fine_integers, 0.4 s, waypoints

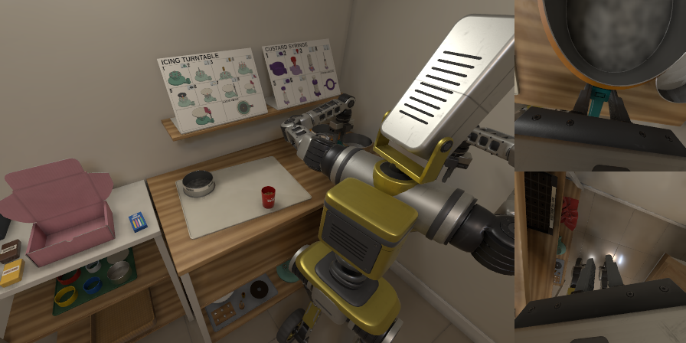R 538 -18 127, 0 0 -100, 37 -93 0, 20. L 463 412 137, -1 0 -100, 98 -21 -1, 30. Base. Camera -505 -147 725, 51 63 -58, 77 -64 -2
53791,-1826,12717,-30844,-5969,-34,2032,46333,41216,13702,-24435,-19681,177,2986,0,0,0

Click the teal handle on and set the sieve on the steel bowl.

53779,-1839,12718,-30853,-5945,-65,2031,50365,41138,13813,-28025,-13973,126,5,-23,-5,1
